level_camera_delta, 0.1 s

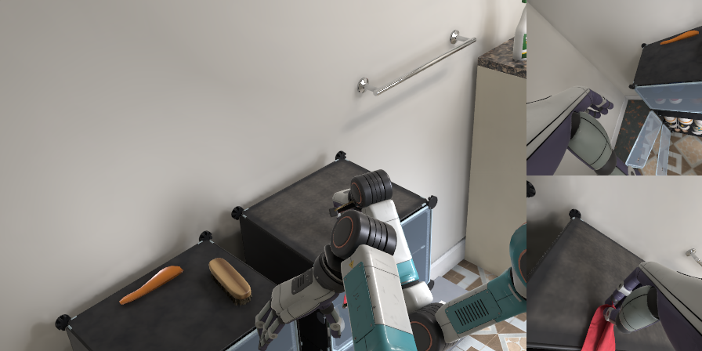R 93 1026 1347, -3 100 9, -32 -9 94, 0, tips 15 41 123, 21 53 121, 4 50 124, -12 48 119, -28 49 106. L -26 809 797, 0 100 0, 100 0 -6, 93, tips 15 10 122, 21 -103 119, 4 -105 123, -13 -106 119, -28 -102 98. Camera 1057, -6 54 84, 99 10 0

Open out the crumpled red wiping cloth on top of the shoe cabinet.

R472499536503500501501t501517492i499492497m501493496r500500500 L500500500
